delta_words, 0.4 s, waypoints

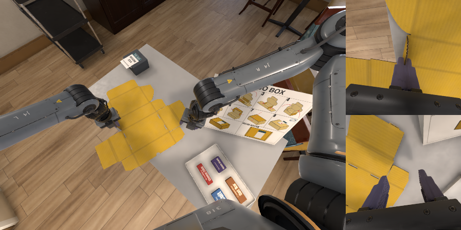R 76 610 188, -11 99 4, 93 12 -35, 60. L -297 652 202, 0 100 0, 85 0 52, 2. Base. Head -20 69. Camera 1508, 0 93 36, 100 0 0

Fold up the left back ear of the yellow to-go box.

R right 1 tipaway 0 L right 6 away 32 cw 17 close 2 B500500500 E500497
